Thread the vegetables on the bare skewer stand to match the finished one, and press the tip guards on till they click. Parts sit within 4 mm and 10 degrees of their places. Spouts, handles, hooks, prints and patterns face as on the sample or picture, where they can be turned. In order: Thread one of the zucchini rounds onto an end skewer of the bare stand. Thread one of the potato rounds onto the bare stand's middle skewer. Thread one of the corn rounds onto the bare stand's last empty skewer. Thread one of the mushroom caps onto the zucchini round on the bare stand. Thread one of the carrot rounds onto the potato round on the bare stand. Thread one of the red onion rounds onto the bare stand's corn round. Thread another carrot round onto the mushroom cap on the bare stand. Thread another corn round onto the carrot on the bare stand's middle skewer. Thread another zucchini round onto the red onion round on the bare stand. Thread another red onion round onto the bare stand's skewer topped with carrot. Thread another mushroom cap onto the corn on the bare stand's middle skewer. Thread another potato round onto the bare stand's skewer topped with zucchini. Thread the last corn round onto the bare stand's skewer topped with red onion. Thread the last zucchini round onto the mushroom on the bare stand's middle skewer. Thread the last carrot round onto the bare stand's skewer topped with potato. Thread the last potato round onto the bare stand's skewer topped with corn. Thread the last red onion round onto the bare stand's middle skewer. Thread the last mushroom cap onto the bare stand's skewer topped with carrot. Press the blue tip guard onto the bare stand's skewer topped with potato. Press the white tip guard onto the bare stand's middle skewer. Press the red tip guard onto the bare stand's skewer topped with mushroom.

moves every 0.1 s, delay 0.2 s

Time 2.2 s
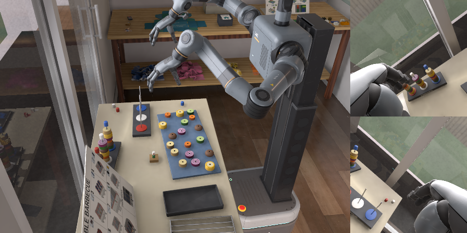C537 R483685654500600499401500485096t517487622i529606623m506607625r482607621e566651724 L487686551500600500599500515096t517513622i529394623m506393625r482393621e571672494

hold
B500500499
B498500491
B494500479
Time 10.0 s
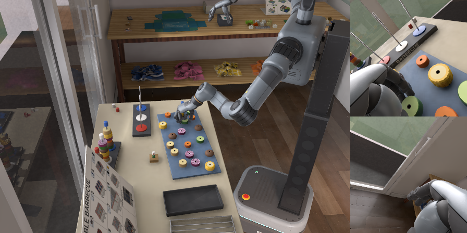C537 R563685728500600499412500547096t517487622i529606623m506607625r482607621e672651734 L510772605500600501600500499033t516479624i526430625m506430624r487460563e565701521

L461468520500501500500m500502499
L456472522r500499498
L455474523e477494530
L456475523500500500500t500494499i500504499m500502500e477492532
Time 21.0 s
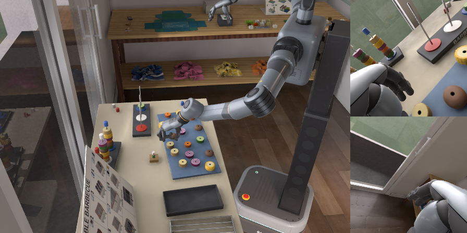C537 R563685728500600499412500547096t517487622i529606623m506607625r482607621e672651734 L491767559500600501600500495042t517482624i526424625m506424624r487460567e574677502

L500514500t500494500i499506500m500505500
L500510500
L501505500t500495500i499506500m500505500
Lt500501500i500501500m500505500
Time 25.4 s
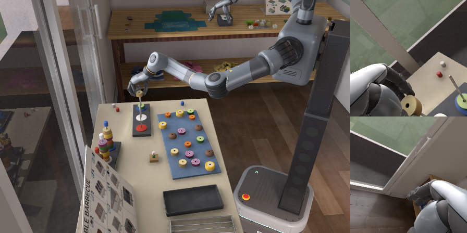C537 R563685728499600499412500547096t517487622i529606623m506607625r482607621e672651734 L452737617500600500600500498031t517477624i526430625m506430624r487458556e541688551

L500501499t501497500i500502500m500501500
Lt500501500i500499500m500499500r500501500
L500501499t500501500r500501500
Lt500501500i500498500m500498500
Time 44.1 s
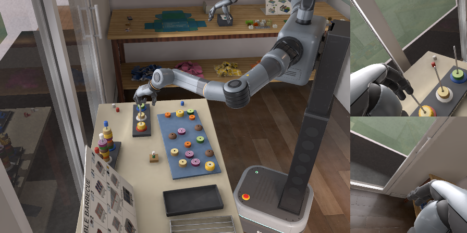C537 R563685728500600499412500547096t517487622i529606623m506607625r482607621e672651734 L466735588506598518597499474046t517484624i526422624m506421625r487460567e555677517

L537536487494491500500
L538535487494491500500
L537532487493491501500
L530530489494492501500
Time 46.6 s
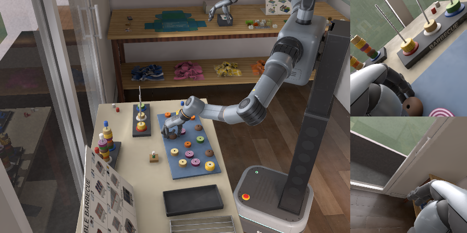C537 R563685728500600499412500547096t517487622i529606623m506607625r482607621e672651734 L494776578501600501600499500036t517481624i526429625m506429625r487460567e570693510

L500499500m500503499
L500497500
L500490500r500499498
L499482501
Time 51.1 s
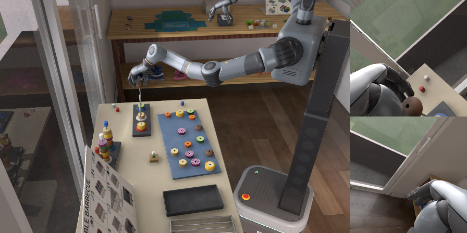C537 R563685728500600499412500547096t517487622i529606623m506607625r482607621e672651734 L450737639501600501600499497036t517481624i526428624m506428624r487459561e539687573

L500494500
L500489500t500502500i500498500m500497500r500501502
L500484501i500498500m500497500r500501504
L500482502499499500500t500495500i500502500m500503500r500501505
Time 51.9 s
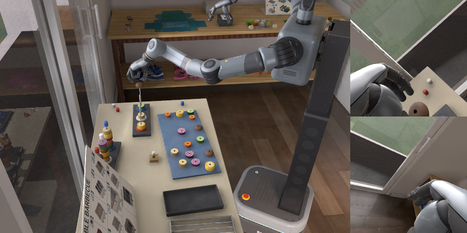C537 R563685728500600499412500547096t517487622i529606623m506607625r482607621e672651734 L450730640500600500600500498038t517481624i526426624m506427625r487460566e538684573

L500502500t500497500i500504500m500504500
L500502500i500499500m500501500
L500501500t500497499i500501500m500503499r500500498
L500501500t500499500i500499500m500501500r500501500
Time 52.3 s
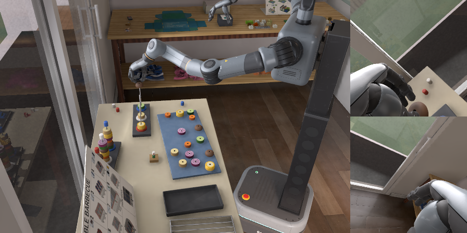C537 R563685728500600499412500547096t517487622i529606623m506607625r482607621e672651734 L450731640501600500600499498017t517470624i525436624m506437625r487460567e538684574

L500502500t500496499i500502500m500502499r500500499
L500503499t500499500m500500501r500500501
L500505499t500498500i500501500m500501500
L500509499t500498500i500501500m500501500r500500498
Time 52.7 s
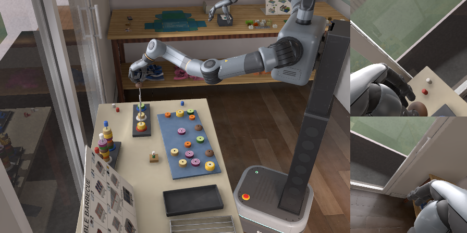C537 R563685728500600499412500547096t517487622i529606623m506607625r482607621e672651734 L450732640500600500600500498014t517468623i525436624m506439624r487460566e539684574

L500516500501500501500t499500500m500501500r500500501
L501523499502500500500i500501500m500499500r500500501
L500525499505500499500
L500523498508500499500
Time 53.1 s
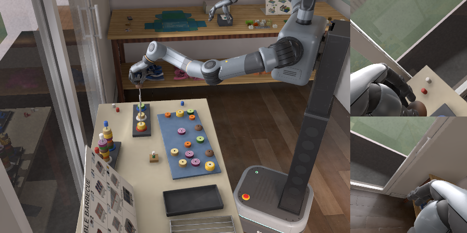C537 R563685727499600499412500547096t517487622i529606623m506607625r482607621e672651734 L450735640499600500600501498012t517467624i525438624m506440624r487460565e539686574

L500521497510500500500t501500500m500499501
L500520497510500500500
L500520497510500500500
L500520498509500499500m500499501
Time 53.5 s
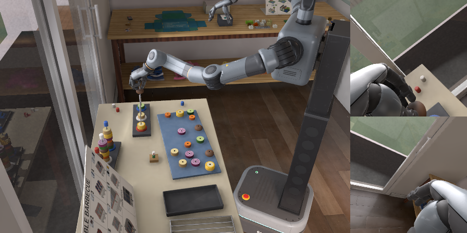C537 R563685728500600499412500547096t517487622i529606623m506607625r482607621e672651734 L450743639500599511600500498012t516468623i525438624m506439624r487460567e541690571

L500523499507500499500
L501526499505500500500
L501529500503500500500m500499501
L500531500
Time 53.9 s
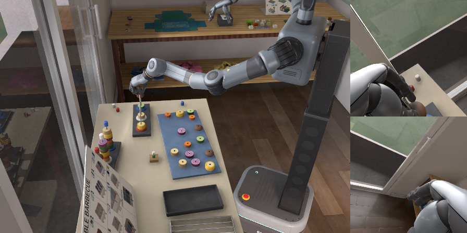C537 R563685727499600499412500547096t517487622i529606623m506607625r482607621e672651734 L449750639501597523600500498013t517468623i525438624m506439624r487460567e543695568

L500530500e503505510
L500526500e503503509
L501520501m500499501
L501514501t500499500
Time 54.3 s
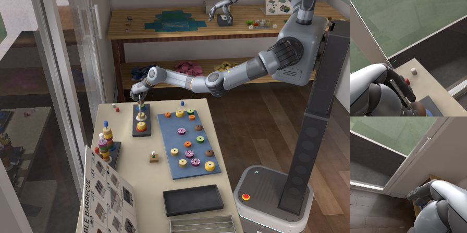C537 R563685727499600499412500547096t517487622i529606623m506607625r482607621e672651734 L449760639500597526600500498013t517468623i525438624m506439624r487460567e544698570

hold
Lt500498500
hold
hold
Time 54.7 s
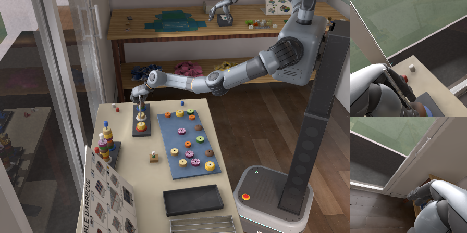C537 R564685727499600499412500547096t517487622i529606623m506607625r482607621e672651734 L449764639500597526600501498013t517468624i525438624m506439624r487460567e545698573

L501510500
L500511500
L501512500t500498500m500499502
hold
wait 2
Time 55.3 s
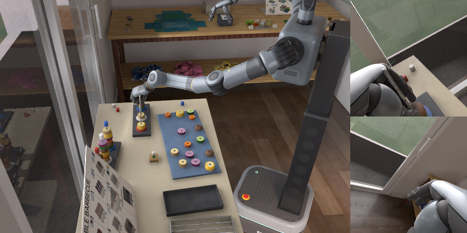C537 R564685727499600499412500547096t517487622i529606623m506607625r482607621e672651734 L449764639500597526600501498013t517468624i525438624m506439624r487460567e545698573

L501501500t499500500i500498500m500496501
L501489500
L500470501t500508500i501493500m500490500
L500452500t500513500i501489500m500489499
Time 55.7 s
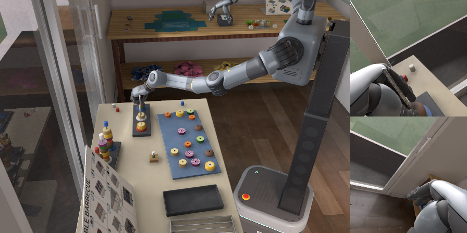C537 R564685727499600499412500547096t517487622i529606623m506607625r482607621e672651734 L450764639500597526600500498013t517467624i525438624m506438625r487460567e545699572

L501444500m500492499
L502446499e491481484
L505456498
L510469497499500499500
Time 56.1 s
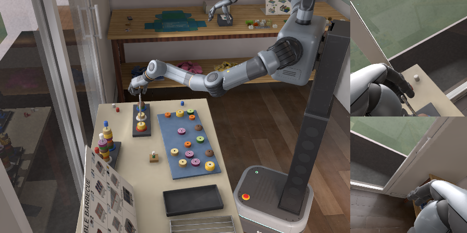C537 R563685728500600499412500547096t517487622i529606623m506607625r482607621e672651734 L450746639500597526600500498034t516478624i526428624m506427625r487460567e542694565

L523488494497500499500
L537505490496500500500
L546516486496500500500
L549520485495500499500
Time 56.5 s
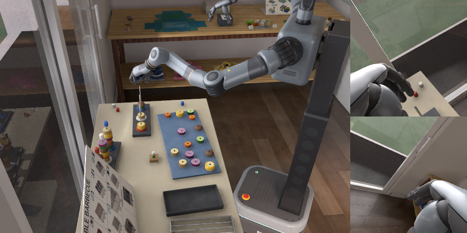C537 R563685728500600499412500547096t517487622i529606623m506607625r482607621e672651734 L455733637501597524600500498037t516480624i526426624m506426625r487460567e541691557

L549522486495500499500e515509470
L549522486495500499500
L549522486495500499500
L550522486494500499500
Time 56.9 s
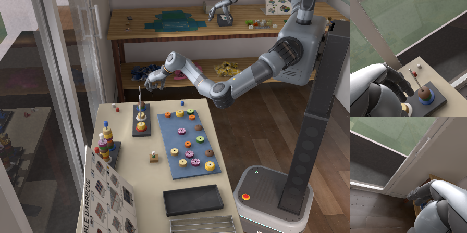C537 R563685727500600499412500547096t517487622i529606623m506607625r482607621e672651734 L476740630500598517600500499037t516480624i526426624m506426625r487460567e547696543

L550522486494500499500e515506480
L550522486495500499500
L549522485495499499500
L548523486495499499500
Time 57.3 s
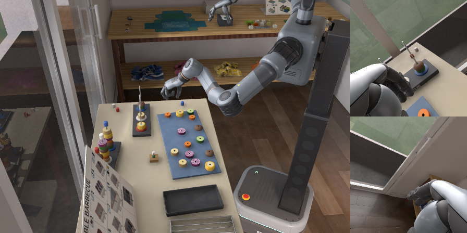C537 R563685728500600499412500547096t517487622i529606623m506607625r482607621e672651734 L497749624500600509600500499037t516480624i526426624m506426625r487460567e554699533

L539524489495500500500
L529525492496500500500e510507495
L516521496
L506515499
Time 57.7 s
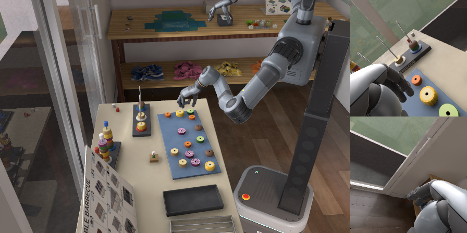C537 R563685727500600499412500547096t517487622i529606623m506607625r482607621e672651734 L517758617500600503600500500037t516480624i526426624m506426625r487460567e562703527

L501509500
hold
hold
hold
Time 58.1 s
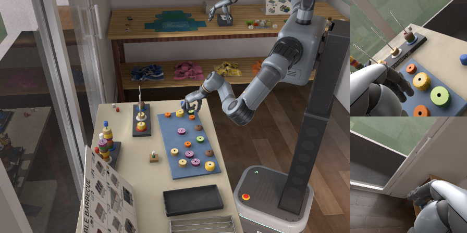C537 R563685728500600499412500547096t517487622i529606623m506607625r482607621e672651734 L521765616500600501600500500037t516480624i526426624m506426625r487460567e564705527

L500508499
L500516499500501499500
L500519499
L499518499500500500500t501494500i500502501m500503500
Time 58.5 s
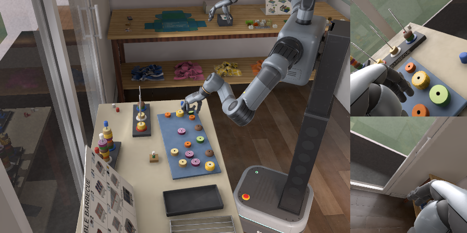C537 R563685728500600499412500547096t517487622i529606623m506607625r482607621e672651734 L521768616501600501600499500037t516480624i526426624m506426625r487460567e564706527

L500515500t501492500i500504500m500505500
L501510500i500505500m500505500
Lt500494500i499506500m500506500
Lt500499500i500501500m500501500
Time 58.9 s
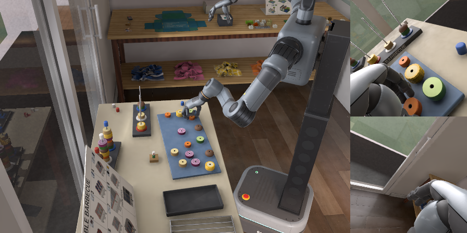C537 R563685728500600499412500547096t517487622i529606623m506607625r482607621e672651734 L521775616501600501600499500029t517475624i526429625m506430625r487460567e565708528

L500502499t500495498i500502499m500502499r500500499
Lt501490497i500503499m500503498r500500497
Lt501488497i500505499m500504498
Lt501490498r500500497
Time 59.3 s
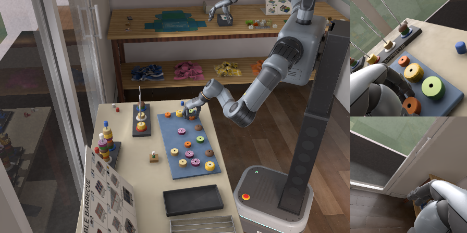C537 R563685728500600499412500547096t517487622i529606623m506607625r482607621e672651734 L521775616501600501600499500027t517474624i526430625m506431625r487460567e566708528

L500499500m500505499r500500497
L500491500r500500497e496495499
L498480500r500500497e494491497
L491467500e491487496
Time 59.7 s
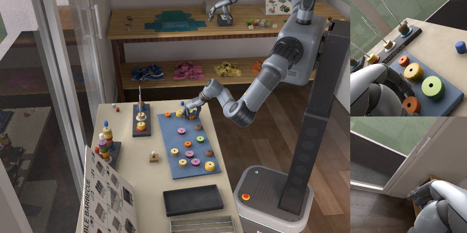C537 R563685728500600499412500547096t517487622i529606623m506607625r482607621e672651734 L521775616501600501600499500026t517473623i526430625m506431624r487460563e566708528

L481457500r500500497e487484497
L469458500e484482501
L460463501
L454468501500501500500r500499498
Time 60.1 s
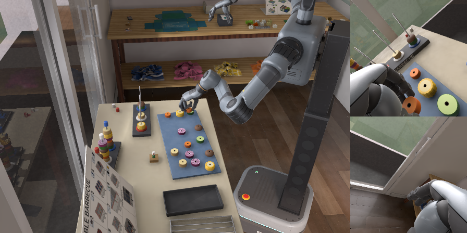C537 R563685727500600499412500547096t517487622i529606623m506607625r482607621e672651734 L515760616501600501600499500026t517473623i526430625m506431625r487460559e562703526

L452471500
L451473499
L450474500r500498499
L450476500e483487517
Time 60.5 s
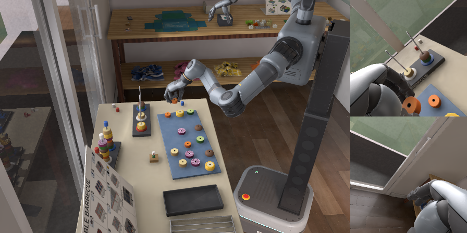C537 R563685728500600499412500547096t517487622i529606623m506607625r482607621e672651734 L495747616501600500600499499026t517473623i526430625m506431625r487459557e555697529

L449477500500501501500e483486519
L448480500e484488522
L449483500e484489526
L453488500
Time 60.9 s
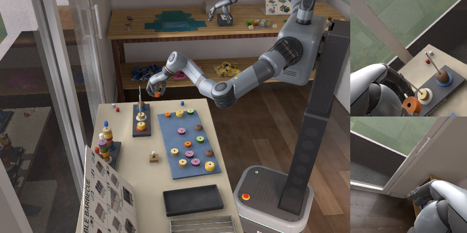C537 R563685728500600499412500547096t517487622i529606623m506607625r482607621e672651734 L472736616501600500600499498026t517473623i526430625m506431625r486457556e547691537

L460493500
L475501500
L488506500
L496506499
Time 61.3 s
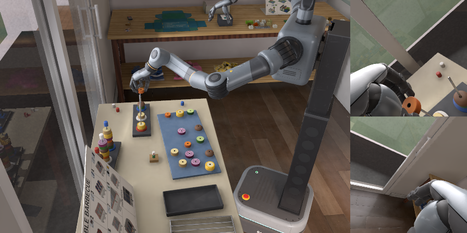C537 R563685728500600499412500547096t517487622i529606623m506607625r482607621e672650734 L453732617501600500600499497026t517473623i526430625m506431625r486457556e541687549

hold
hold
hold
L502502499
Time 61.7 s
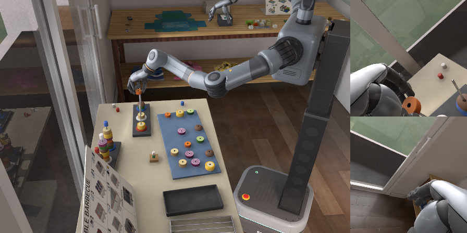C537 R563685727500600499412500547096t517487622i529606623m506607625r482607621e672650734 L451734617501600500600499497026t517473623i526430625m506431625r486457556e541687551

L503504499
L503505499
L501505499
L500505500
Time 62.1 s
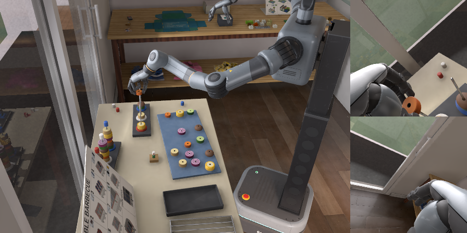C537 R563685728500600499412500547096t517487622i529606623m506607625r482607621e672651734 L452735616500600500600500498026t517473623i526430625m506431625r486457556e541687551

L500506500
L501507500
L501507500
hold
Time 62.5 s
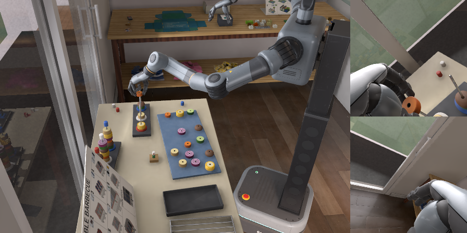C537 R563685728500600499412500547096t517487622i529606623m506607625r482607621e672651734 L452737616500600500600500498025t517473623i526430625m506432625r486457556e542688551

hold
hold
L500504499t500495499i500503499m500502499
L500502499t500499500i500499500m500500501
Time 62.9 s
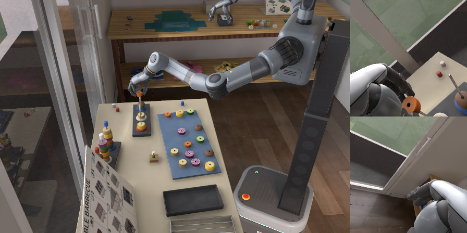C537 R563685727499600499412500547096t517487622i529606623m506607625r482607621e672650734 L452737617500600500600500498025t517473623i526430625m506432624r486457556e542689551

Lt500501500m500499500
Lt500502500i500498500m500498500
Lt500502500i500498500m500498500
L500500500t500503500i500497500m500497500
L500495500t500504500i500497500m500497500
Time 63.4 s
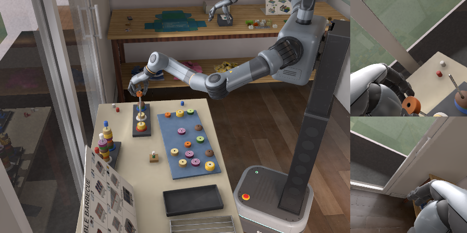C537 R563685728500600499412500547096t517487622i529606623m506607625r482607621e672651734 L452737616500600500600500498028t517474624i526429625m506430625r486457556e542689551

L500488500t500504500i500498500r500501503
L499483501t500503500i500501500r500502506
L499482503t500497500i500503500m500503500r500503510
L500490503t500490500i499508500m500509500
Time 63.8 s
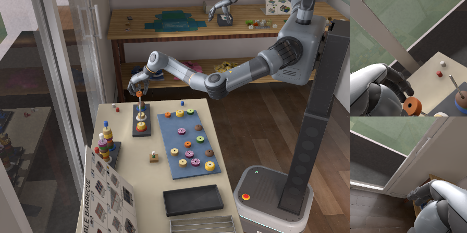C537 R563685728500600499412500547096t517487622i529606623m506607625r482607621e672651734 L452735616500600500600500498035t517478624i526425625m506427625r486457557e541688550

Lt500489500i499512500m500512500
L500502500t500498500i500502500m500501500
Lt500494499i500503499m500503499r500499498
L500502500t500498500i500504500m500503500r500499500
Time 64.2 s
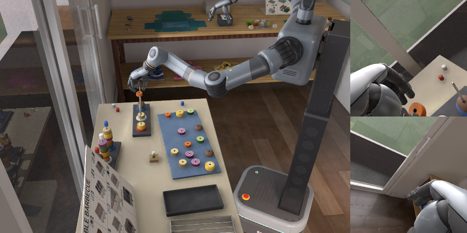C537 R563685728500600499412500547096t517487622i529606623m506607625r482607621e672651734 L452731617500600500600500498021t517471624i525433625m506434625r487460566e541686551

Li500503500m500503500
L500501500t501496498i500504499m500504499r500500499
L500502500t500501500i500501500m500501500r500500501
Lt500497500i500502500m500502500r500501500
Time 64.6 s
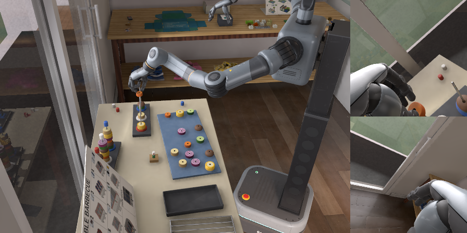C537 R563685728500600499412500547096t517487622i529606623m506607625r482607621e672651734 L452731617501600500600499498014t517468623i525437625m506438625r487459566e541687551

L500502500t500495499i500503499m500502499r500500498
L500504499t500501500i500499500m500501500r500500501
L501509499i500499501m500499501r500500501
L500515500t500504501
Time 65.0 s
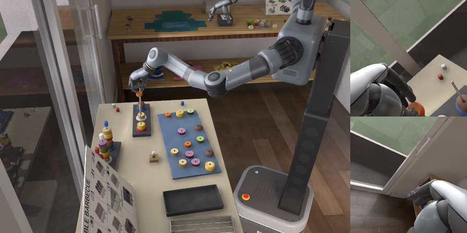C537 R563685728500600499412500547096t517487622i529606623m506607625r482607621e672651734 L452732617500600500600500498009t517465623i525440624m506440624r487460566e541687551

L500522500501500500500i500498501m500499501
L501527498504500499500t500498500i500500499m500501500r500500499e504508495
L501531497507500498500t500493499i500502499m500502500r500500497
L499533496508500498500
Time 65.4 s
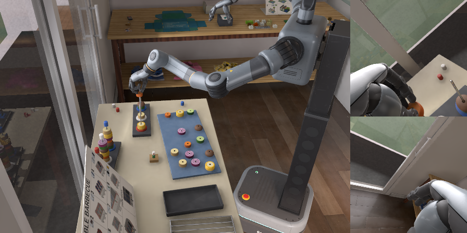C537 R564684727499600499412500547096t517487622i529606623m506607625r482607621e672650734 L452734617499600501600501497009t517466623i525440624m506441623r487460567e541688552

L499533495509500498500t501495499m500499501r500500497
L500532495509500498500t500498500m500497502r500500497
L500533495508500497500t500501500i500498501r500500497
L499537495507500497500t499503501i500498501r500500497
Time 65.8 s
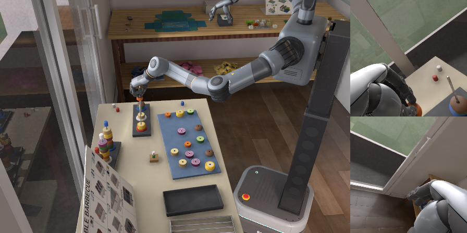C537 R564685728499600499412500547096t517487622i529606623m506607625r482607621e672651734 L452740617499599513600502497000t518460622i524443623m506446621r487460564e543691548

L499540496507499497500t499504501i500497501m500496503r500499498
L499544497t499505502r500499500
L500546498501500498500r500499502
L500548498t498505502m500494504r500500503
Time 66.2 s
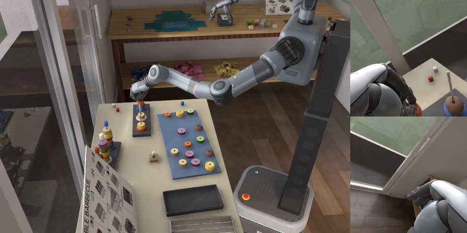C537 R565684727499600499412499547096t517487622i529606623m506607625r482607621e672651734 L452746617499597525600501497000t518460621i524443623m506447621r487460560e546695545

L500547498i500496502
L500543498r500501502
L500539498r500501502
L500534497t498506502
